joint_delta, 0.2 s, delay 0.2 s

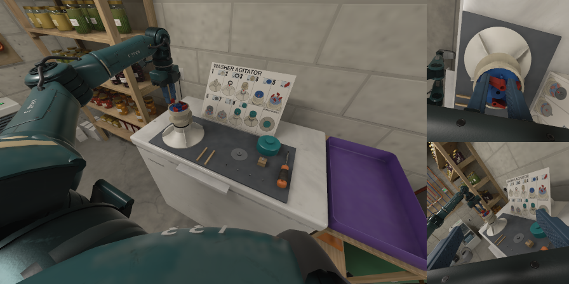R joints 132 98 -119 128 -26 33 -38, 401 -224 1223, 50 86 -7, 80 -49 -35, 110. L joints 95 59 -85 67 -91 100 98, 520 468 1053, 0 0 -100, 100 1 0, 25. Torso joints 419. Camera 102 39 1350, 63 34 -70, 47 -88 0

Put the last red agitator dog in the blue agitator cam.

L492505499503500491488491
